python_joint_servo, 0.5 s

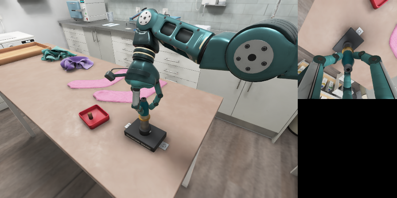R joints 15 68 31 40 -112 79, 644 -84 153, 0 0 -100, 13 -99 0, 29, tips 0 -22 152, 21 12 153, -20 11 153. Torso joints 845. Base. Camera 436 227 460, 42 -69 -60, -86 -51 -2
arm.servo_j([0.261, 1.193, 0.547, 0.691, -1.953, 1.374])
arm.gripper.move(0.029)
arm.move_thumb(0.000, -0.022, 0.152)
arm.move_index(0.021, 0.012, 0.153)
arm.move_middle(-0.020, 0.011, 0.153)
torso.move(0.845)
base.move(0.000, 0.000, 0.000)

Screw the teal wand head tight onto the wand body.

arm.servo_j([0.266, 0.944, 1.097, 0.670, -1.749, 2.103])
arm.gripper.move(0.010)
arm.move_thumb(0.000, 0.006, 0.136)
arm.move_index(-0.014, -0.008, 0.127)
arm.move_middle(0.015, -0.009, 0.127)
